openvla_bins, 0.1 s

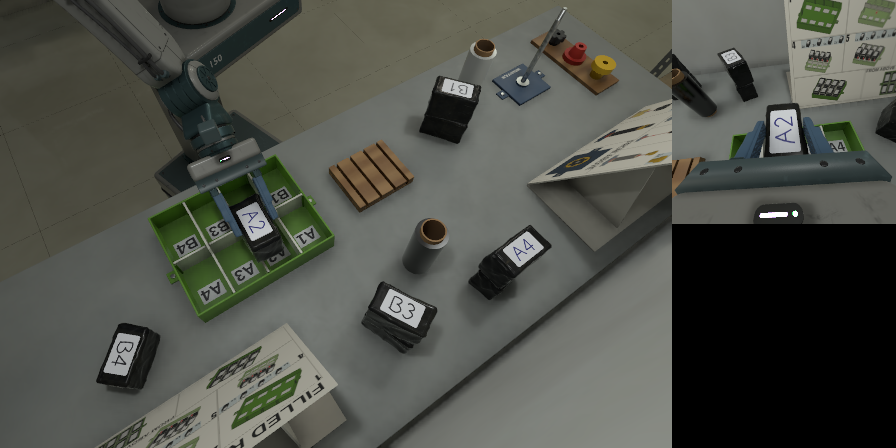R -134 -6 651, 40 89 19, -86 44 -25, 53. Camera 741, 3 -45 -89

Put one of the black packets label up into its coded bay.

129 129 134 128 128 126 96
